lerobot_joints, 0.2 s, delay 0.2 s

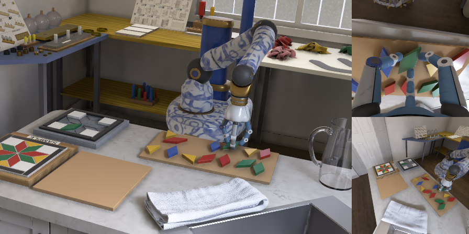R joints -87 50 -76 105 52 69 -74, 421 257 36, 0 0 -100, 37 93 0, 39, tips 0 -27 146, 23 14 146, -24 14 147. Torso joints 523. Base. Camera 2135 602 789, -88 -29 -36, -34 94 7
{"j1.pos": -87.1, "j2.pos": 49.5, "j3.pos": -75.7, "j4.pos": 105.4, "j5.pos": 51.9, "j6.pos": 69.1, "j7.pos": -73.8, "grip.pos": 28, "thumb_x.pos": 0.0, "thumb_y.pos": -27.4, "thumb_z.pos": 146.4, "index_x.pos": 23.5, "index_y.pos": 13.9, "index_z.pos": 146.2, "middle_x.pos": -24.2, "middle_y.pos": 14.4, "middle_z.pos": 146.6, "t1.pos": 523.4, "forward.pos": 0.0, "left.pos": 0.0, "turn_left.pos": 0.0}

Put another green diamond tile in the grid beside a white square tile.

{"j1.pos": -86.4, "j2.pos": 45.8, "j3.pos": -83.1, "j4.pos": 107.2, "j5.pos": 47.9, "j6.pos": 72.9, "j7.pos": -73.7, "grip.pos": 17, "thumb_x.pos": 0.0, "thumb_y.pos": -21.7, "thumb_z.pos": 144.6, "index_x.pos": 17.9, "index_y.pos": 11.2, "index_z.pos": 144.3, "middle_x.pos": -17.2, "middle_y.pos": 10.0, "middle_z.pos": 143.6, "t1.pos": 522.6, "forward.pos": 0.0, "left.pos": 0.0, "turn_left.pos": 0.0}
